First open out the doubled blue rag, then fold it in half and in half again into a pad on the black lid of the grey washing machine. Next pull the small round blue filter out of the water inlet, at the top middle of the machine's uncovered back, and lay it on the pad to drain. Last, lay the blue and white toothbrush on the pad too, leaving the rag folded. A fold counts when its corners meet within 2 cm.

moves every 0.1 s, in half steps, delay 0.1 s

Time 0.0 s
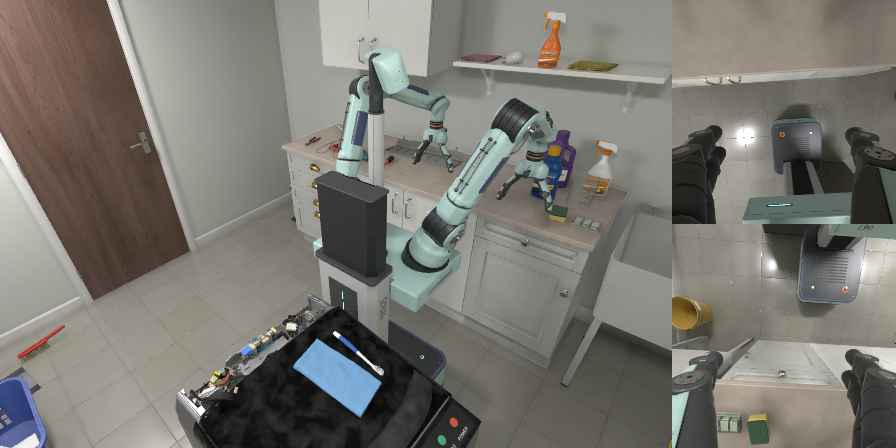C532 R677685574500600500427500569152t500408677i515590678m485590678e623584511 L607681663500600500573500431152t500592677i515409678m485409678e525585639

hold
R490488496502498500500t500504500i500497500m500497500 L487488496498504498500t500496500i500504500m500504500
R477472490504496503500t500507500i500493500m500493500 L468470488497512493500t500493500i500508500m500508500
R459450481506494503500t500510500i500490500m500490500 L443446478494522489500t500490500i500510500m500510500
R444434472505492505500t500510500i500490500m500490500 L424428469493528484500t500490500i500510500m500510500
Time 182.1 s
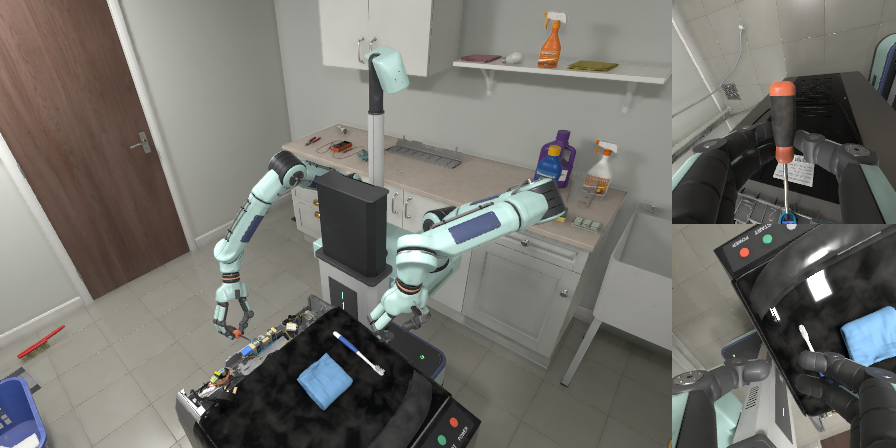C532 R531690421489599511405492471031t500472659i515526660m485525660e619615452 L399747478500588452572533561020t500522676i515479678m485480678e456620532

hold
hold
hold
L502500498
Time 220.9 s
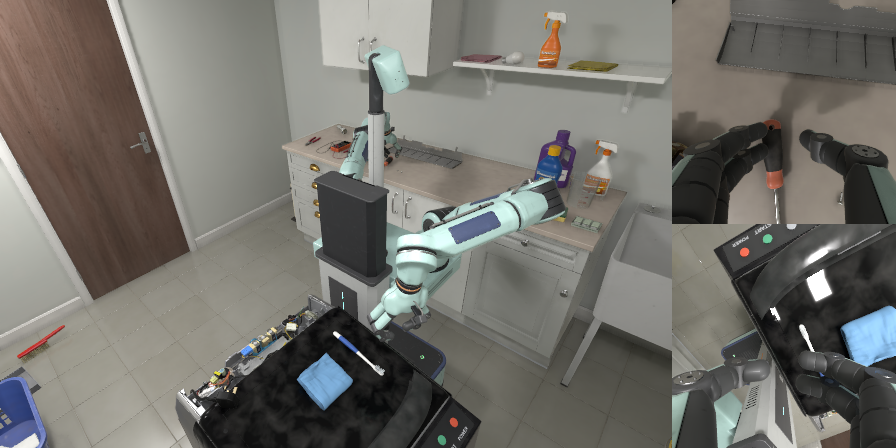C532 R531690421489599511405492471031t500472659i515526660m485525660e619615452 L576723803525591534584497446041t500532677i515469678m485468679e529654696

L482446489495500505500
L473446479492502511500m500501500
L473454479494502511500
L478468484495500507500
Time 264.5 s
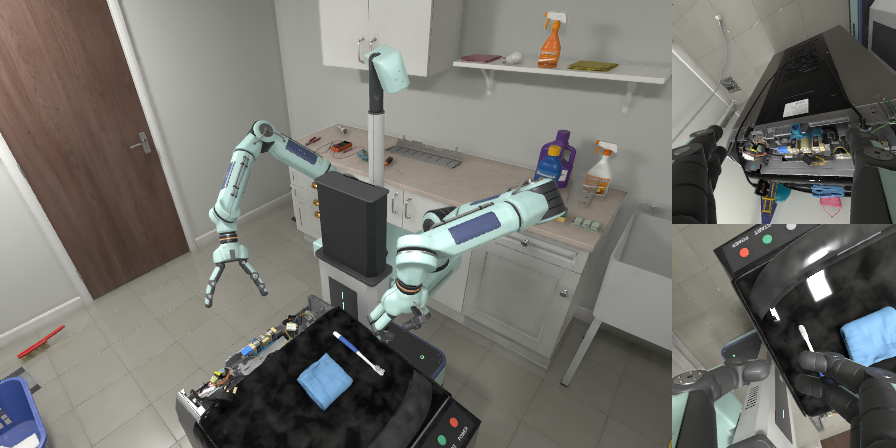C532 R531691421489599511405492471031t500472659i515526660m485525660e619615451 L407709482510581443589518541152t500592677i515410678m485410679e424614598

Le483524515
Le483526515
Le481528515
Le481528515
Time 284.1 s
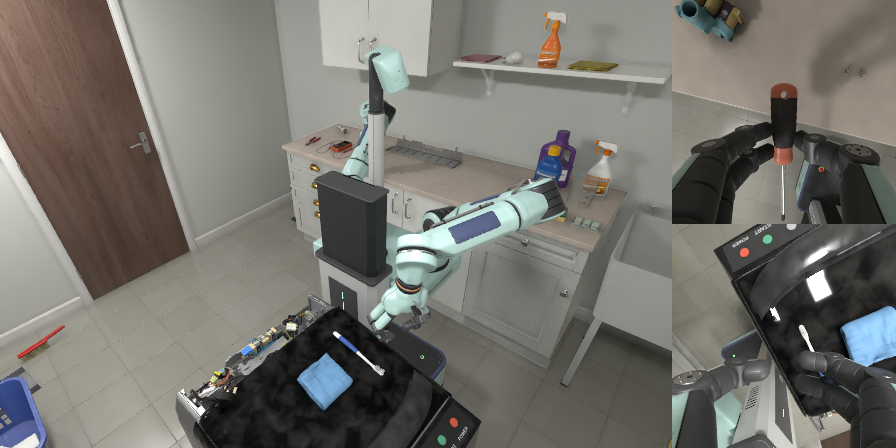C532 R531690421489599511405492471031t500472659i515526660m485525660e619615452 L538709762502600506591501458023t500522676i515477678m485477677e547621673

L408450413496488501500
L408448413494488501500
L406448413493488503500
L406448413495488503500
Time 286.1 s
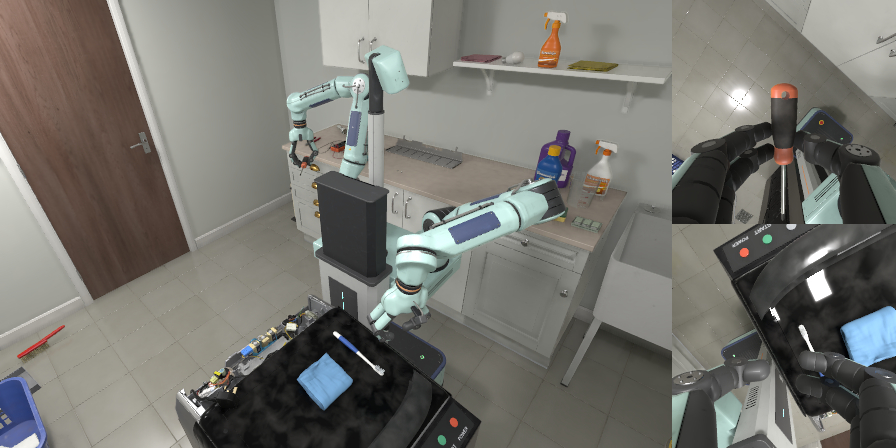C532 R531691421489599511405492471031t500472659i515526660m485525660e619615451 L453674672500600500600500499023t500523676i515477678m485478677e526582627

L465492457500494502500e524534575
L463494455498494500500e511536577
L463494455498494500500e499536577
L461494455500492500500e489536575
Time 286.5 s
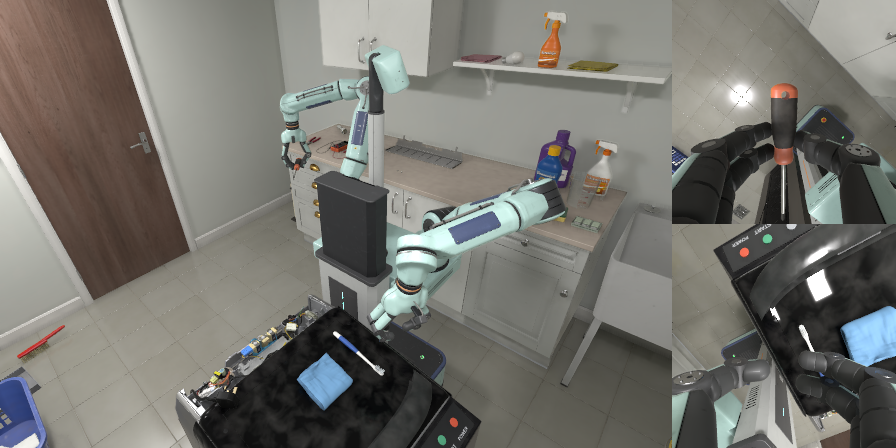C532 R531691421489599511405492471031t500472659i515526660m485525660e619615451 L445672662500600500600500504023t500523676i515477678m485478677e531588642

L460496450500492500500e476534571
L457498444498490500500e463528561
L455498442498490502500e453520547
L446502428498488502500e436506529
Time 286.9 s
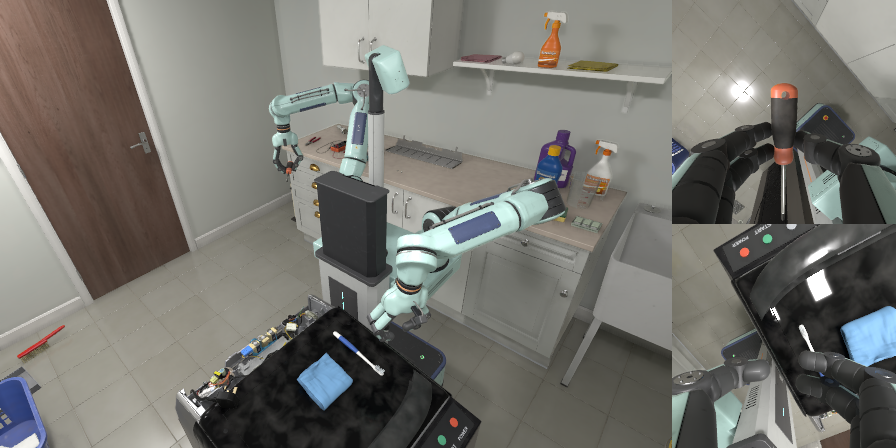C532 R531690421489599511405492471031t500472659i515526660m485525660e619615451 L436671651500600500599500510023t500523676i515477678m485478677e526595656

L433506409500486500500e414490505
L423510393500484500500
L422514389500482502500
L423518391498482502500
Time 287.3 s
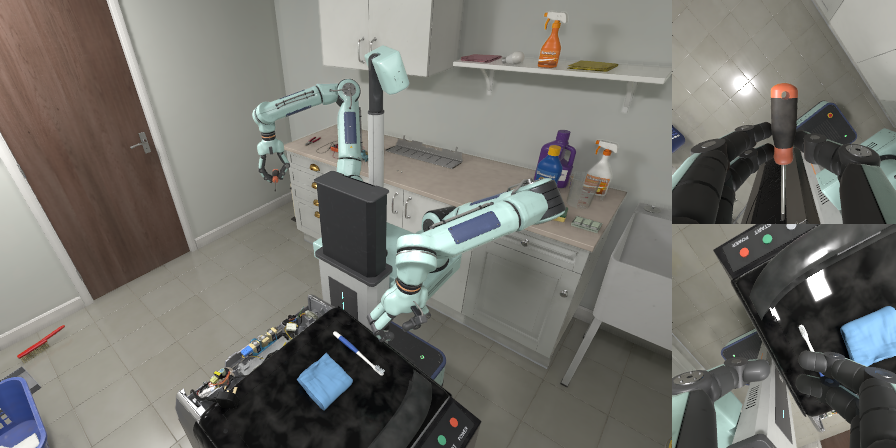C532 R531690421489599511405492471031t500472659i515526660m485525660e619615452 L422673632501600500598499521023t500523676i515477678m485478677e509593658

L425522392498482502500
L426526390498482502500
L427528392500482502500
L431530393498482502500
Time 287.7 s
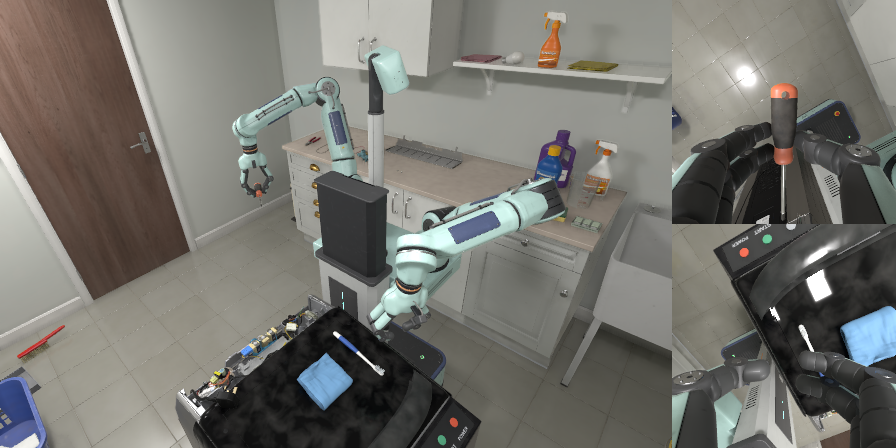C532 R531690421489599511405492471031t500472659i515526660m485525660e619615452 L406678608501600500594499534023t500523676i515477678m485478677e487587645

L435534393495482503500
L442538392495482503500
L449540394493484505500
L455544395491484505500e454500389
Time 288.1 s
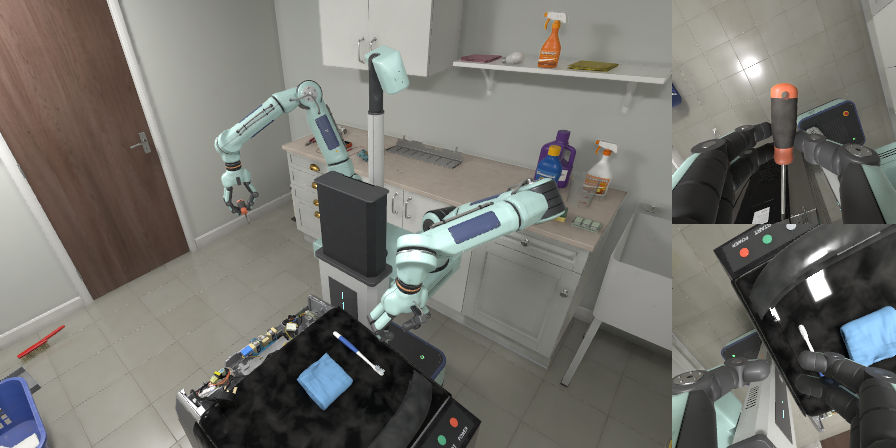C532 R531690421489599511405492471031t500472659i515526660m485525660e619615452 L393686585501600499589500546023t500523676i515477678m485478677e470584623

L462550394489486504500e461504384
L470554391487486504500e468510383
L476560392485486505500e472518392
L484564394483486505500e477524401
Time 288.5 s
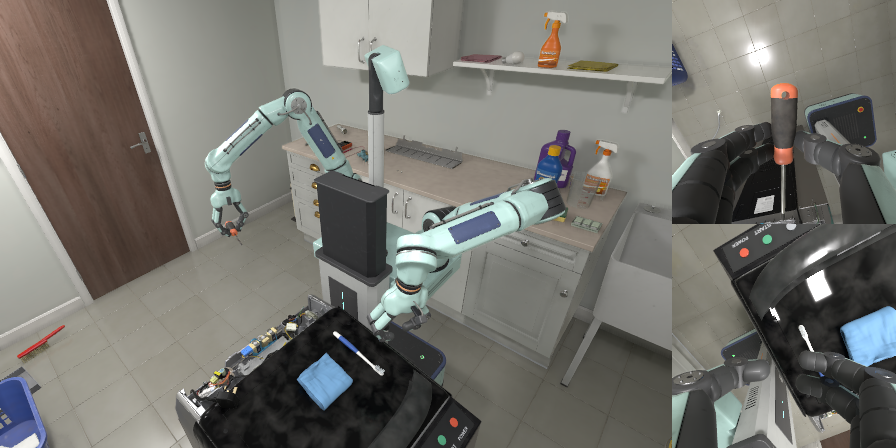C532 R531690421489599511405492471031t500472659i515526660m485525660e619615452 L386697562500600492583505555023t500523676i515477678m485478677e461585597

L492570393481488505500e476528415
L498574392481490507500e475530423
L502576393479490506500e474534427
L504576393479490504500e475540423
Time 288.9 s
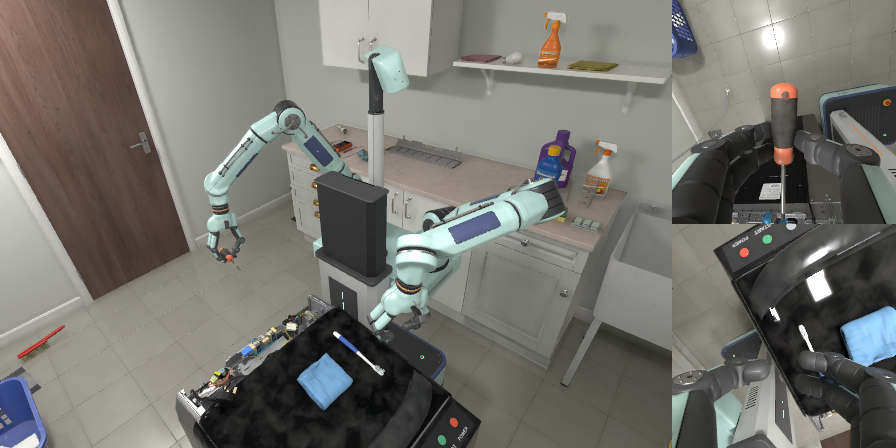C532 R531690421489599511405492471031t500472659i515526660m485525660e619615452 L385712538498598479578515561023t500523676i515477678m485478677e456591577

L504578393479490504500e478548419
L504576393479490504500e482554414
L506574397479490504500e486560416
L506566406481492505500e489558425
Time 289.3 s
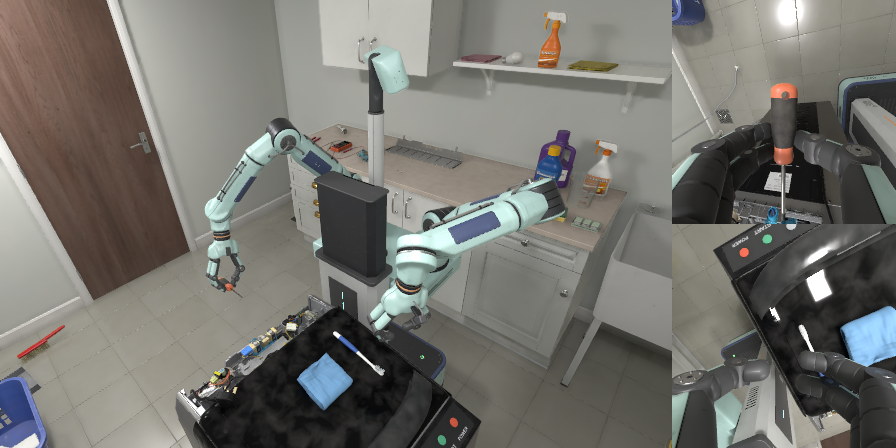C532 R531690421489599511405492471031t500472659i515526660m485525660e619615451 L387728515498594466573525564023t500523676i515477678m485478677e452601558

L509560414483494505500e496554430
L515550423485494504500e502546441
L520540434489496502500e506538454
L522530445493498503500e515528458
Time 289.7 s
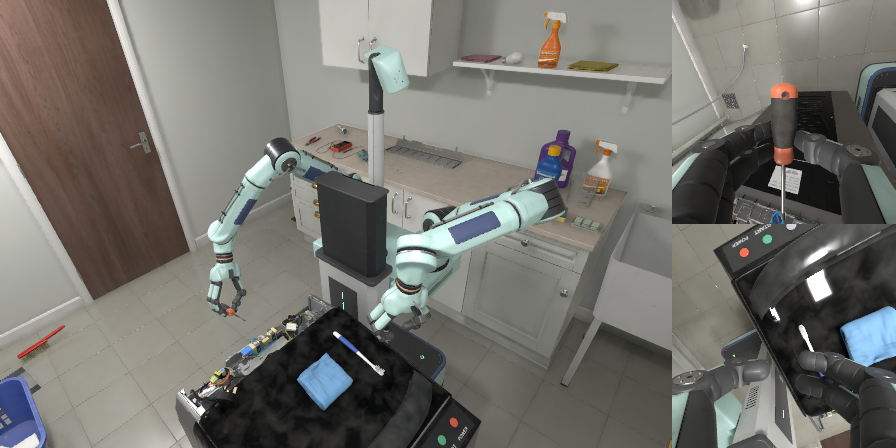C532 R531691421489599511405492471031t500472659i515526660m485525660e619615451 L390740496498590457569533565023t500523676i515477678m485478677e451613543

L526522454e523520461
L527514462t500487496i500515495m500512496
L521510473
L513506484
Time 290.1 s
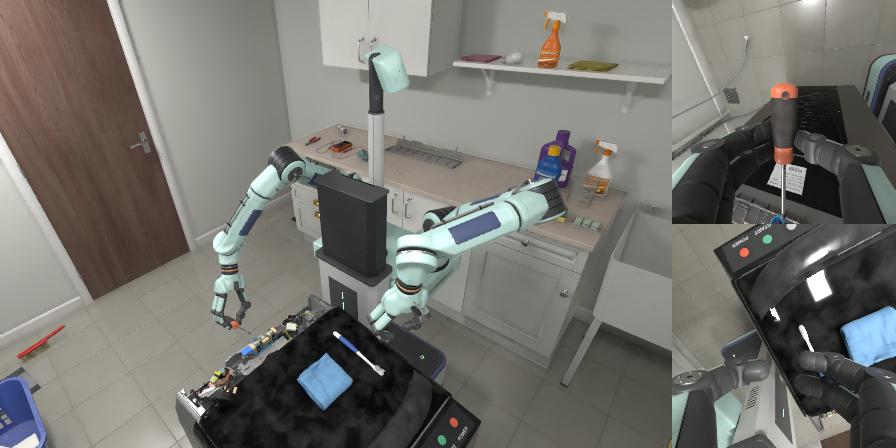C532 R531691421489599511405492471031t500472659i515526660m485525660e619615451 L395745487497589455568535565023t500523676i515477678m485478677e455618535

hold
hold
hold
L505504493497500495500
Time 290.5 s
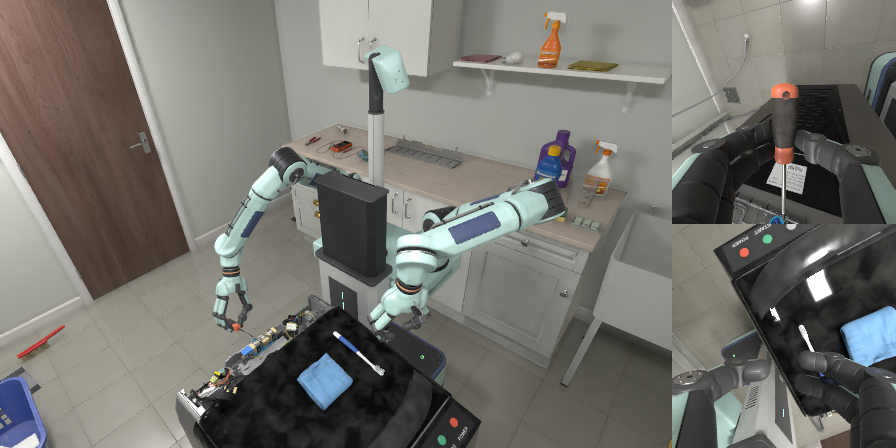C532 R531690421489599511405492471031t500472659i515526660m485525660e619615451 L396745485497589455568535564023t500524676i515478677m485478677e456618534

L511508484493500493500e497514491
L510506479e504514487
L506500479e506506491
L505498485
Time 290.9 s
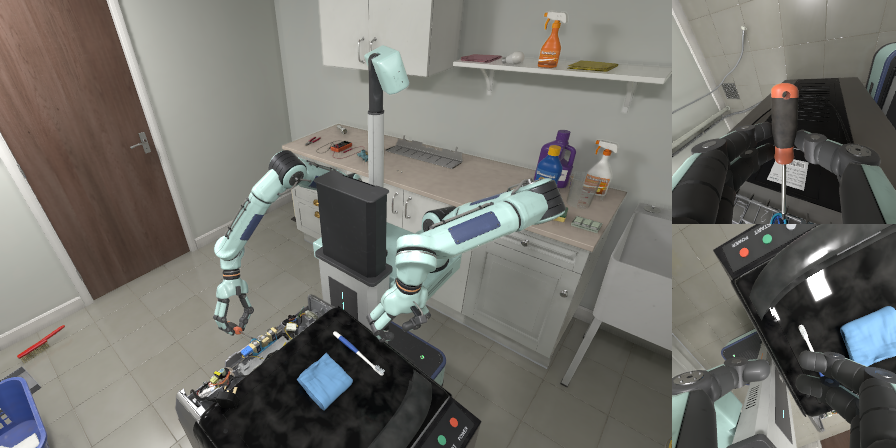C532 R531691421489599511405492471031t500472659i515526660m485525660e619615452 L398747482500588452569534563023t500524676i515478677m485478677e456620532

L504500490e497496506
Le495496507
L500498500
hold
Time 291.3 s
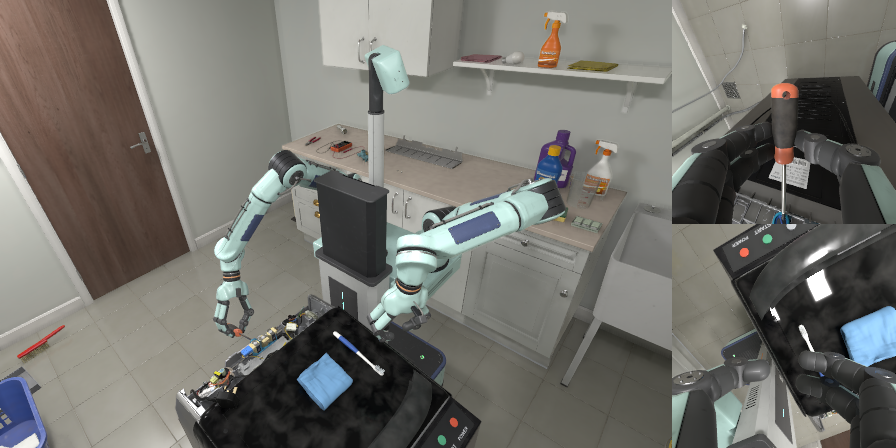C532 R531690421489599511405492471031t500472659i515526660m485525660e619615451 L399747480500588452569534563023t500524676i515478677m485478677e456620532

hold
L502498498
L505498495
L505498495
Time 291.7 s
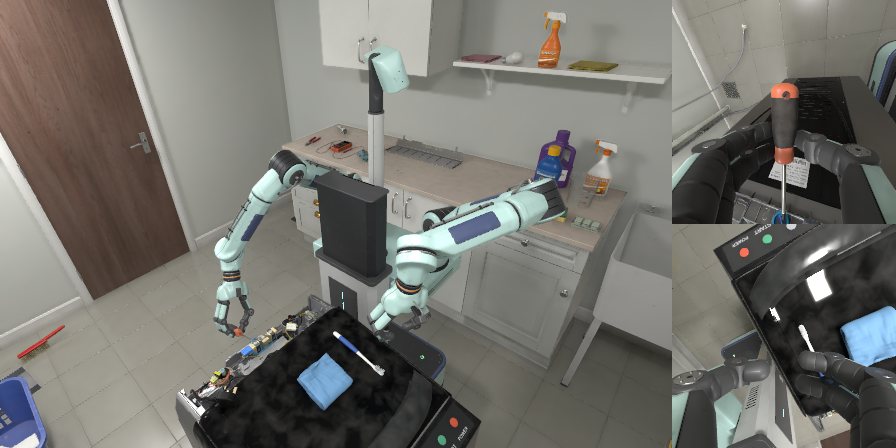C532 R531690421489599511405492471031t500472659i515526660m485525660e619615451 L399746480500588452569534563023t500524676i515478677m485478677e456620532

L505500495
hold
L500500498
L498500498
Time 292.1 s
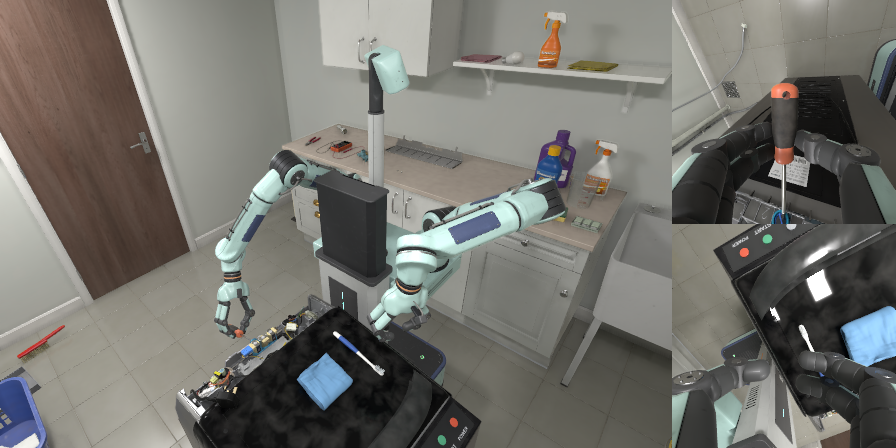C532 R531690421489599511405492471031t500472659i515526660m485525660e619615451 L400746479500588452569534563023t500524676i515478677m485478677e457620532

L499502496
L496502497
L496500497
hold
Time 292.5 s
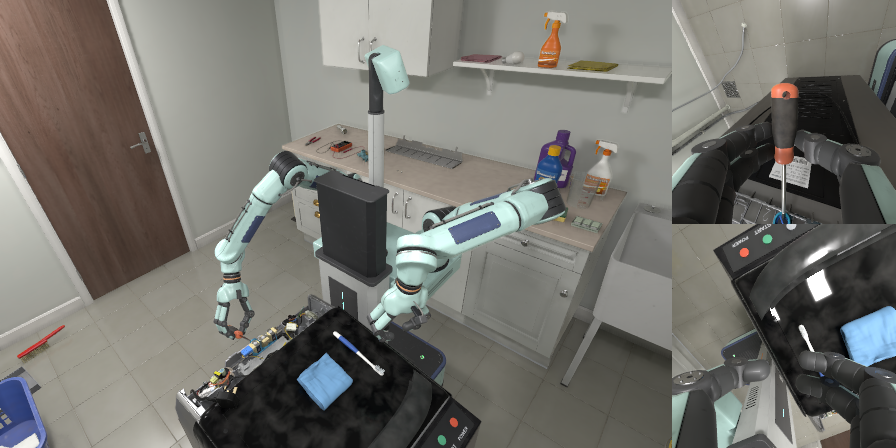C532 R531691421489599511405492471031t500472659i515526660m485525660e619615451 L399747478500588452569534563023t500524676i515478677m485478677e456620532

hold
hold
L498498500
L496498497
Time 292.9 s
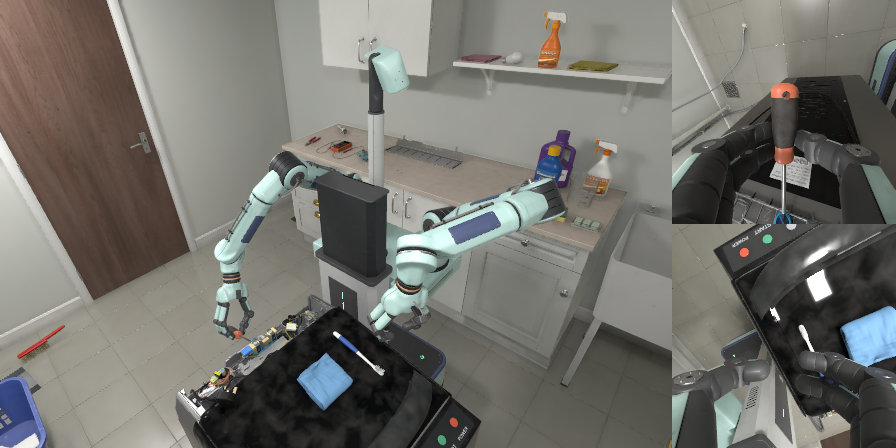C532 R531690421489599511405492471031t500472659i515526660m485525660e619615451 L399747478500588452569534563023t500524676i515478677m485478677e456621531

hold
L498498498
hold
hold
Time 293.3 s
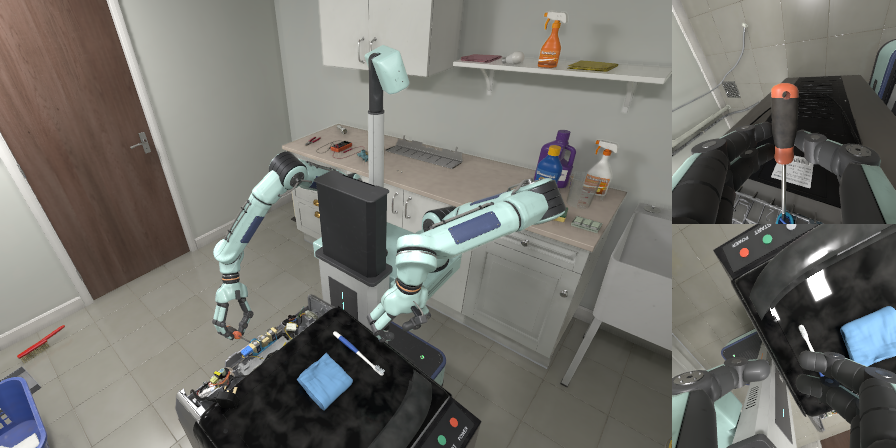C532 R531690421489599511405492471031t500472659i515526660m485525660e619615451 L399747477500588452569534563023t500524676i515478677m485478677e456621531

hold
hold
hold
L500498500
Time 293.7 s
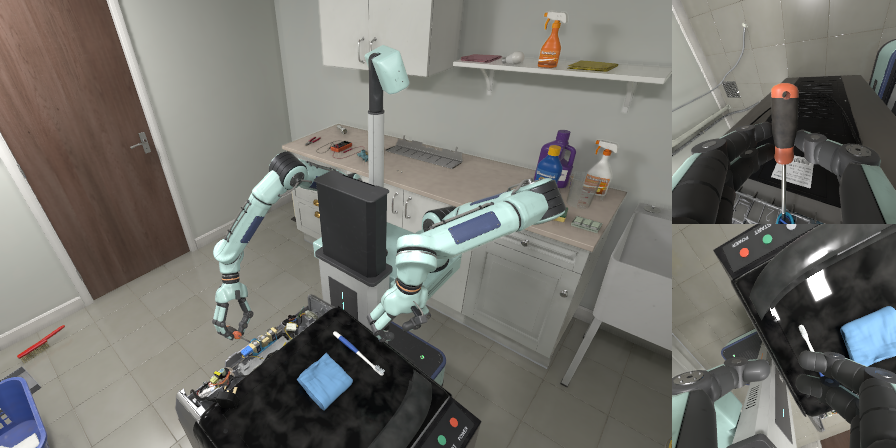C532 R531690421489599511405492471031t500472659i515526660m485525660e619615451 L399747477500588452569534563023t500524676i515478677m485478677e456621531

L498498500
hold
L498498502
L500500502
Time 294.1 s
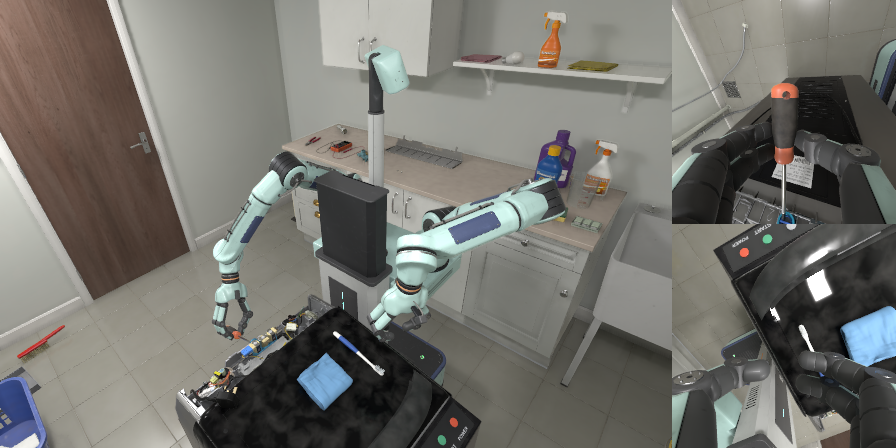C532 R531690421489599511405492471031t500472659i515526660m485525660e619615451 L398746477500588452569534563023t500524676i515478677m485478677e456621531

L502502502
L504502503
L503502505
hold
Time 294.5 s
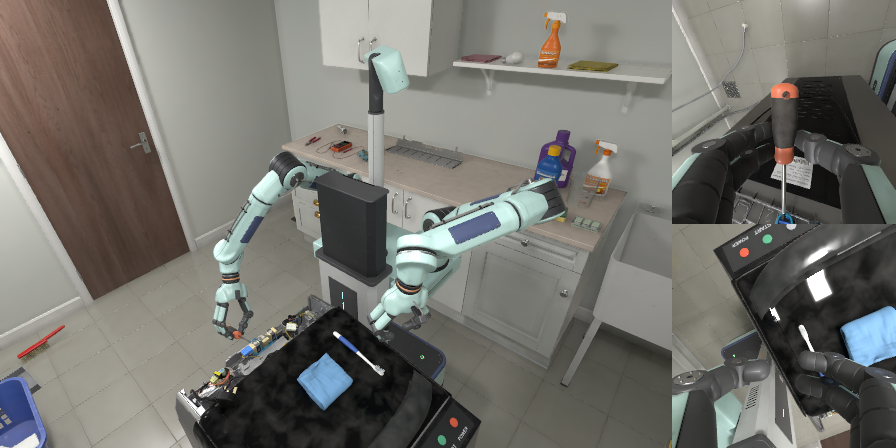C532 R531691421489599511405492471031t500472659i515526660m485525660e619615451 L399747478500588452569534563023t500524676i515478677m485478677e456621531

hold
L500498500
hold
hold
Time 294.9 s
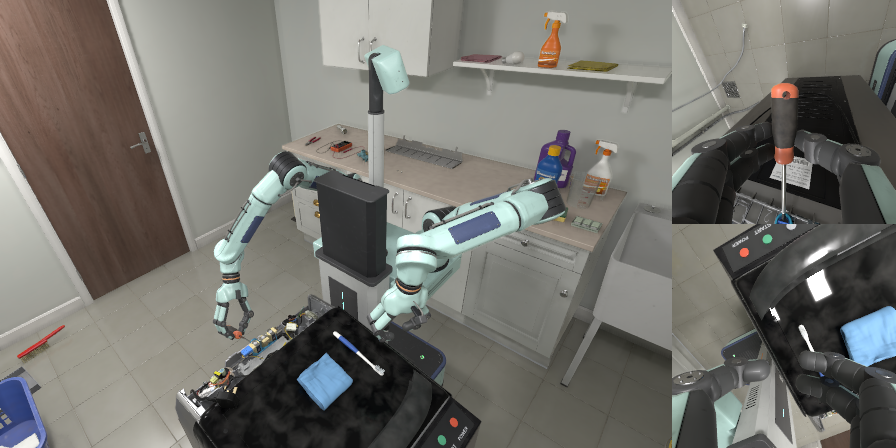C532 R531690421489599511405492471031t500472659i515526660m485525660e619615451 L399747478500588452569534563023t500524676i515478677m485478677e456621532

hold
L502504498498500498500
L505506497495500495500e492508499
L502502498
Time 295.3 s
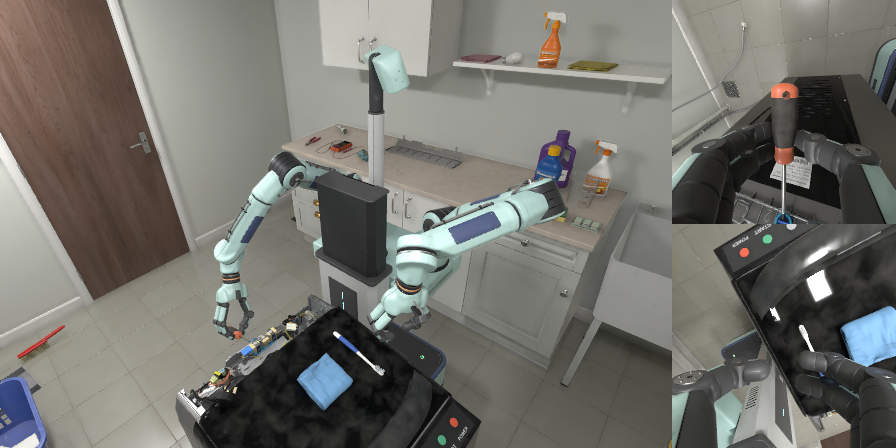C532 R531690421489599511405492471031t500472659i515526660m485525660e619615451 L399747478501587452570534563023t500524676i515478677m485478677e456621532

L500496502498500498500t500485495i500514495
L499494504
L497496504
L498500502
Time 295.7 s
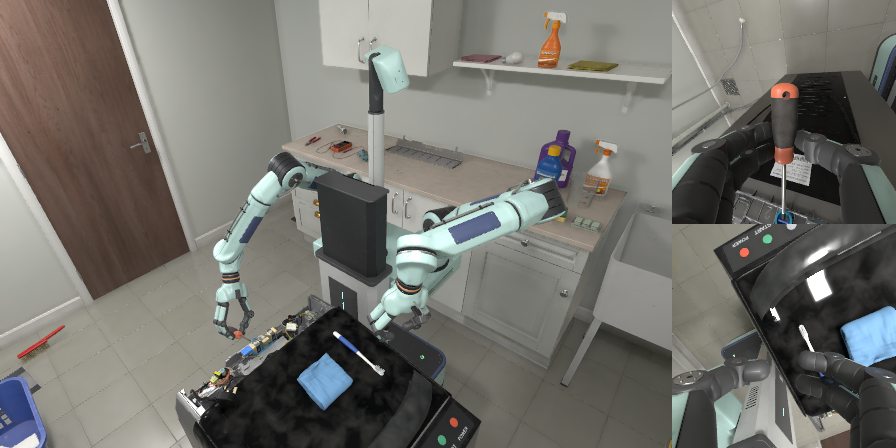C532 R531690421489599511405492471031t500472659i515526660m485525660e619615451 L399747478502587450570534563023t500523676i515478677m485478677e455621532

L498506500
hold
hold
hold
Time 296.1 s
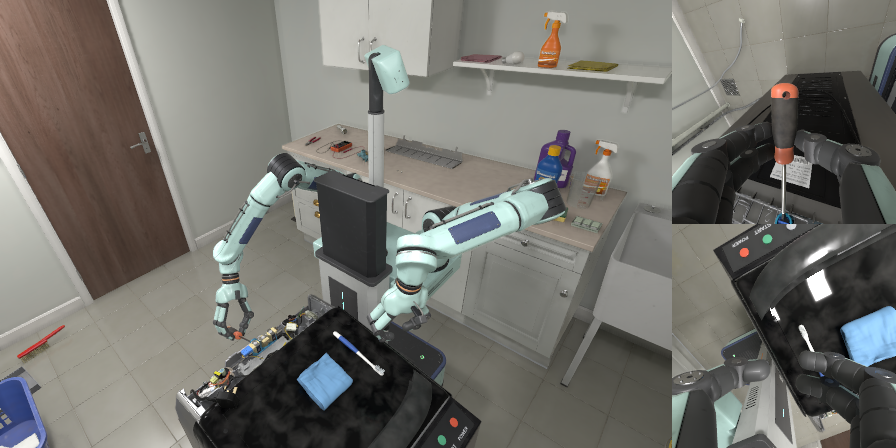C532 R531691421489599511405492471031t500472659i515526660m485525660e619615451 L399748478502587450570534563023t500523676i515478677m485478677e454622532

hold
hold
L502510498493500493500e488514498
L505520497486500485500e474530498
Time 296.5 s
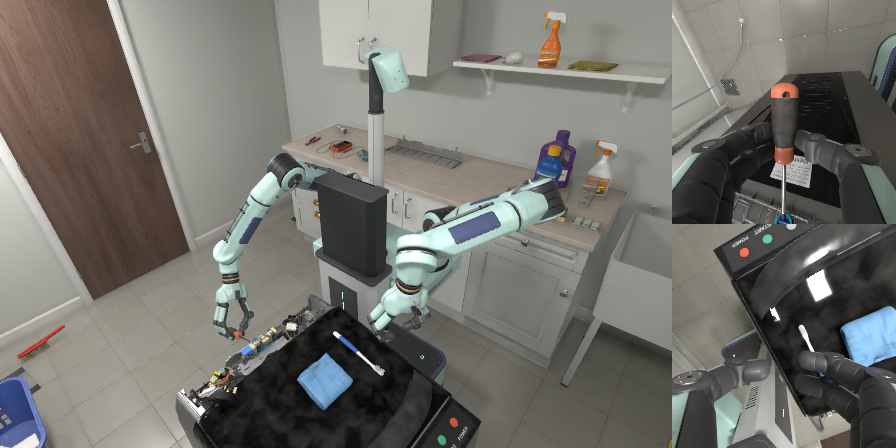C532 R531690421489599511405492471031t500472659i515526660m485525660e619615451 L399748478503586450570534563023t500523676i515478677m485478677e454622532

L505528497483500481500e464540500
L507526493481500480500e461542501
L507518495486500487500e476532498
L505508497493500495500e491518494
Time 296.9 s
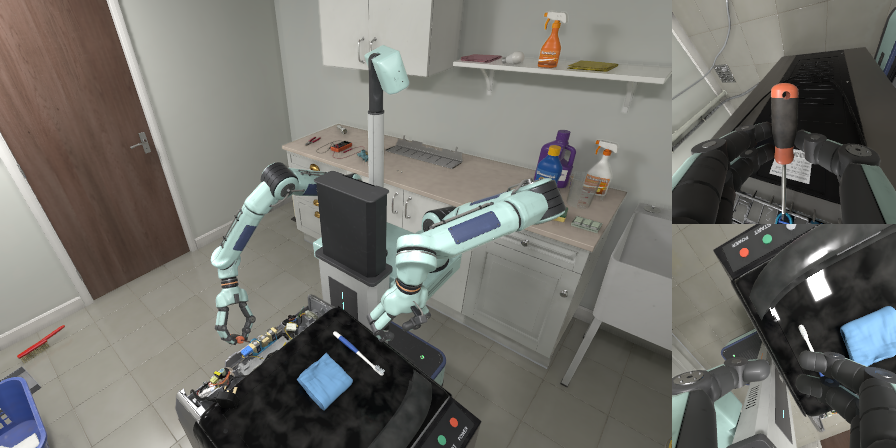C532 R531690421489599511405492471031t500472659i515526660m485525660e619615452 L401753477514579440575532559023t500523676i515478677m485478677e448630531

L502502498496500497500e499508496
Le498504500
hold
hold
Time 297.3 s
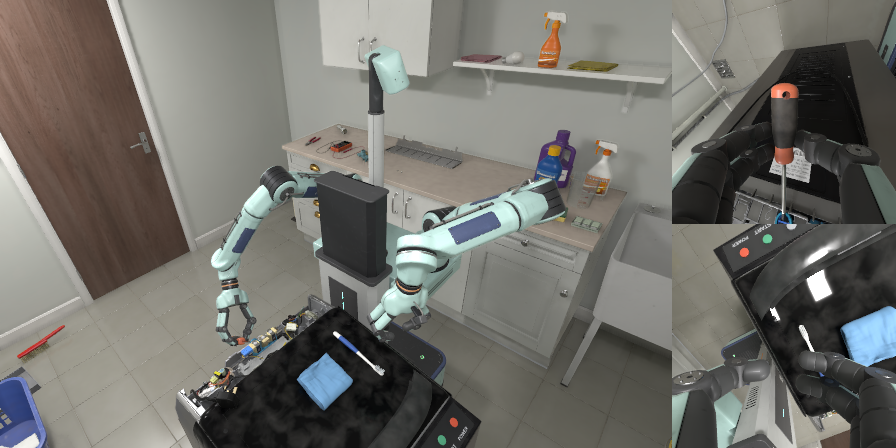C532 R531691421489599511405492471031t500472659i515526660m485525660e619615452 L401754476515577438575532558023t500523676i515478677m485478677e447632530

hold
L502498500
L502498498
L502496498
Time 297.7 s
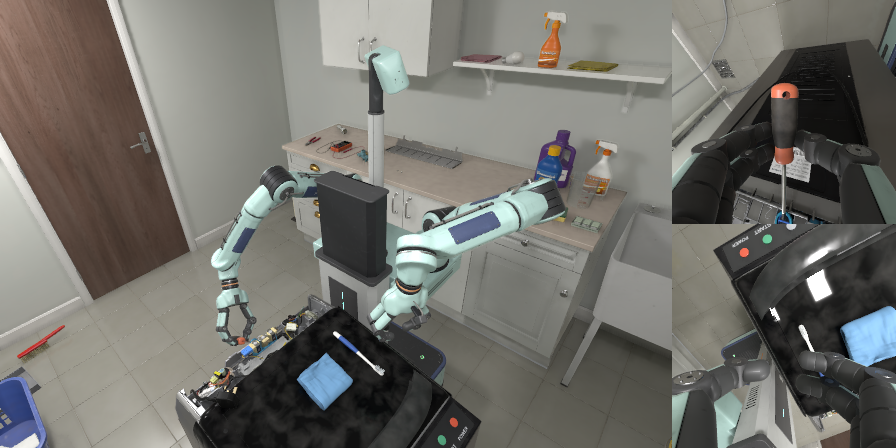C532 R531690421489599511405492471031t500472659i515526660m485525660e619615452 L401754476515577438575532558023t500523676i515478677m485478677e447632530

hold
L500496500
hold
L500496502
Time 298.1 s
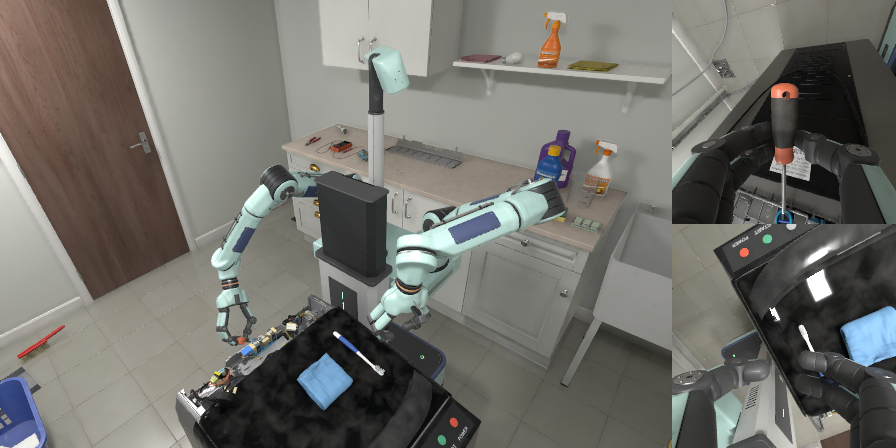C532 R531690421489599511405492471031t500472659i515526660m485525660e619615452 L401753476515577438575532558023t500523676i515478677m485478677e447632530

hold
hold
L500500502
hold
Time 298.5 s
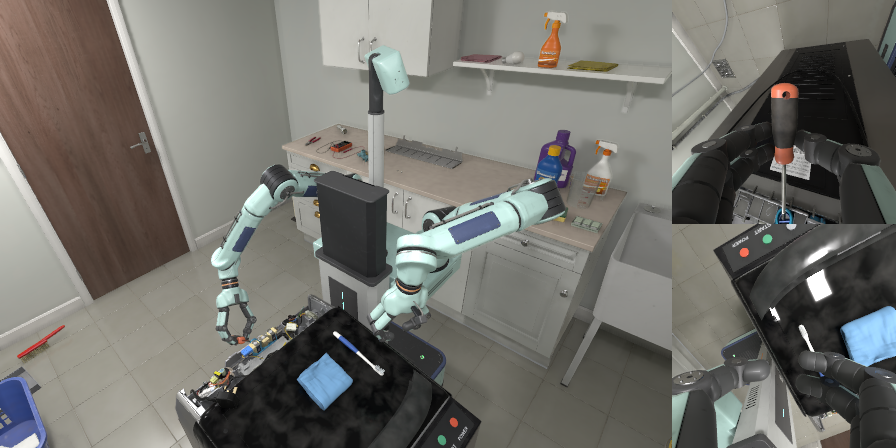C532 R531690421489599511405492471031t500472659i515526660m485525660e619615452 L401753476515577438575532558023t500523676i515478677m485478677e447631530

hold
hold
hold
hold
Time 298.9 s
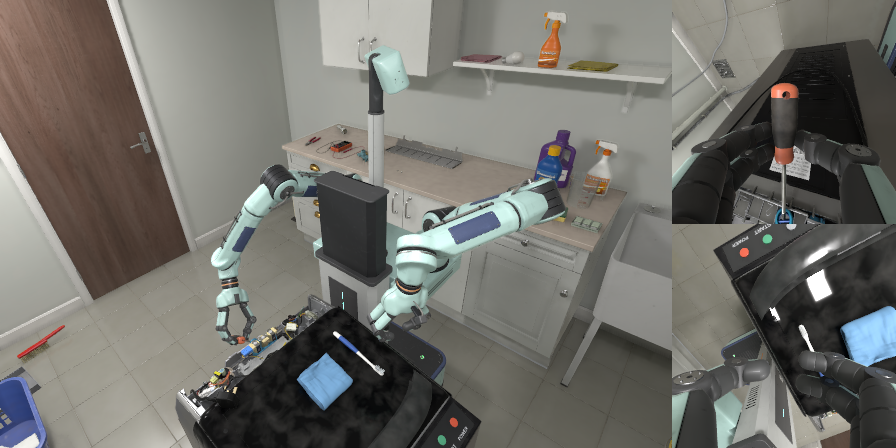C532 R531690421489599511405492471031t500472659i515526660m485525660e619615452 L401753476515577438575532558023t500523676i515478677m485478677e447631531

L498500500
L498502500
L500504500
hold
